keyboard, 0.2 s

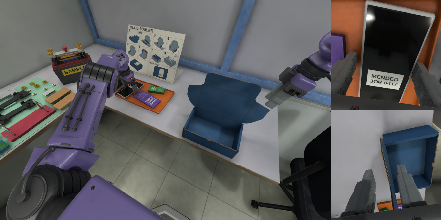R 382 345 353, -25 97 8, -47 -4 -88, 35. L -219 556 675, 7 99 8, -77 0 63, 85. Base. Camera 575, 0 75 66, 100 0 0

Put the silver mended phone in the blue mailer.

L> x7
